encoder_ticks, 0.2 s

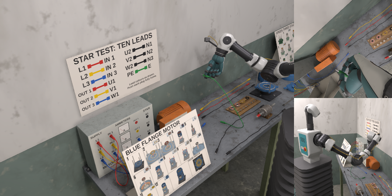R joints 38 44 87 -116 106 -67, 518 -288 320, 37 81 -46, 3 -50 -86, 0, tips 20 35 106, 20 54 108, 7 45 63, -10 43 56, -22 42 51. Torso joints 448. Base. Camera 340 1016 1004, 32 -79 -52, -94 -32 -9
2478,2548,3041,729,3250,1282,0,20,35,106,20,54,108,7,45,63,-10,43,56,-22,42,51,448,0,0,2048

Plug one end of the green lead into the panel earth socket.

2482,2540,3041,720,3255,1284,0,21,44,101,21,47,103,7,45,62,-10,43,56,-22,42,51,448,6,8,2057
